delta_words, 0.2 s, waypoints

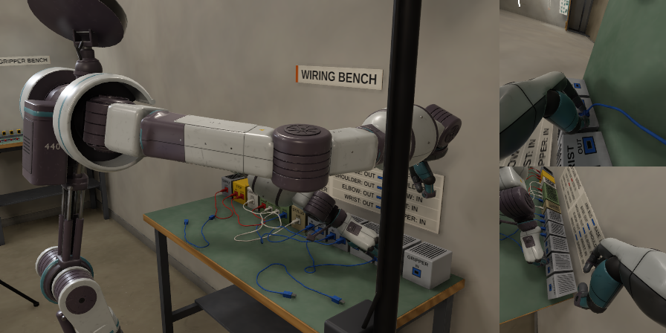R 489 436 1234, 20 98 -1, 4 0 100, 14, tips 24 34 133, 26 83 136, 9 55 93. L 401 687 1360, 58 73 36, -60 9 79, 3, tips 21 -41 153, 24 -73 155, 9 -56 78. Base. Camera 739, 0 27 96, 100 2 0

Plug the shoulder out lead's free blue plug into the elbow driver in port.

R left 1 up 1 close 1t500499500i499499500m500500500 L left 1 up 2 tipaway 0 open 1t500500499i500500499m500500500 B500500500
